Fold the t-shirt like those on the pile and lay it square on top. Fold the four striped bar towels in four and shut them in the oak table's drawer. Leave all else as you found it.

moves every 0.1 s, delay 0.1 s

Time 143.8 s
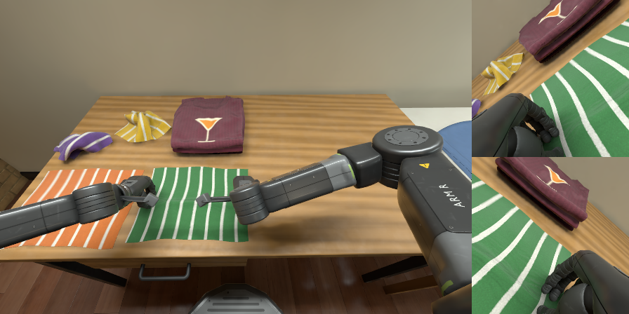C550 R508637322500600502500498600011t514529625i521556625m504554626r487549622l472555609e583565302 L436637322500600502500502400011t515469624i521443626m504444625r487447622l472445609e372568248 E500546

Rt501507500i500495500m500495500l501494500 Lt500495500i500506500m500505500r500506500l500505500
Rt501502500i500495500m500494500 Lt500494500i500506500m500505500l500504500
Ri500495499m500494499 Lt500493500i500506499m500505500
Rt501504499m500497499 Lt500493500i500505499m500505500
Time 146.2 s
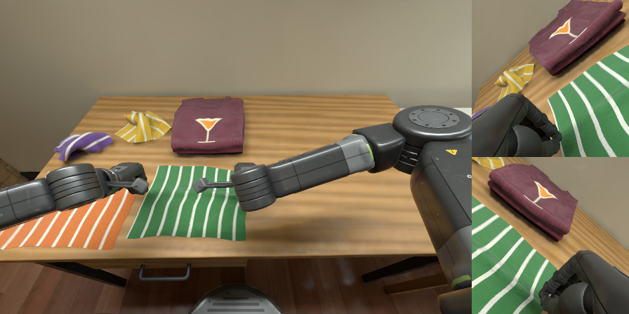C550 R509617322500600502500498600000t515543623i521550625m504547624r488549621l473552609e586552302 L436617322500600502499502400000t515458624i522450625m504452624r487450622l472448609e371561246 E500546

R506465502501498500500t500501500i500498499m500502501 L506465502501504500500t501498499i499502499m500499500e504496515
R507467503501498500500t500499500m500502501 L507467503502505500500t500499499i499501499e505493517
R508471503501497500500 L509471504502505500500e506498519
R510478504502497500500i500498499 L510478505502505500500e508502522
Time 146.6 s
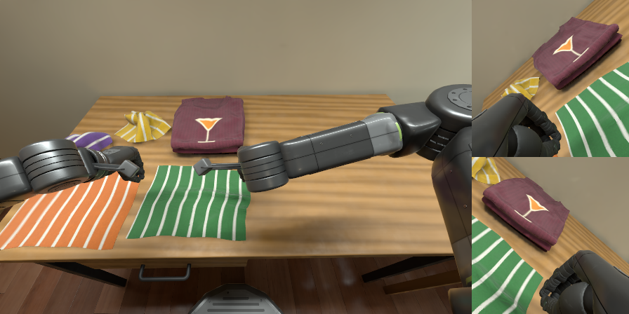C550 R511604324500600504497496600000t515541623i522551625m504549625r488551621l473553609e591543300 L438604324500600504493504400000t514459623i521449625m504451624r487449622l472447609e370557247 E500546

R512482506503498500500 L513482506502505500500
R517487507503498500500 L517486508503505500500
R522488509504497500500i499498500 L523488509504505499500
R527491510505497500500t500502500 L527491510505505499500
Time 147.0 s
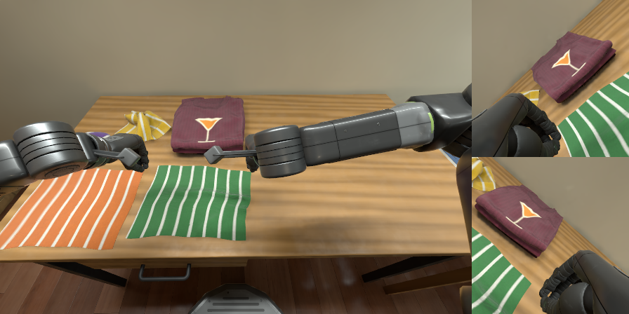C550 R518597328500600508493492599000t515541623i522551626m504549625r488551621l473553609e599540296 L445597327501600508486508401000t514459623i521449625m504451624r487449622l472447609e373558253 E500546

R527495510505498500500 L527494510505504499500
R523498508504499501500t501503500i499497499 L523496509505503499500
R517499505503499501500 L517498506504503499500
R510500502502499500500 L511500503
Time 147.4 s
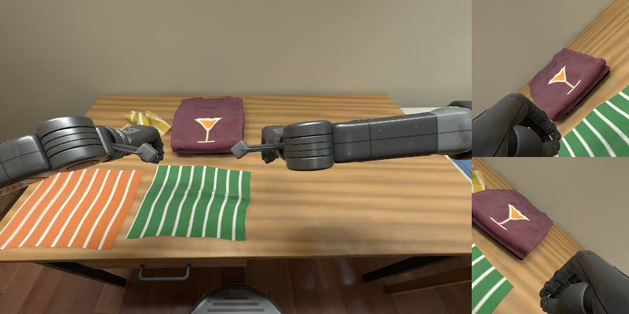C550 R527595332498599514491486599000t515541624i521551626m504550625r488551621l473553609e609541289 L453595332503599514481514403000t514459623i521449625m504451624r487449622l472447609e376560261 E500546

hold
hold
hold
hold
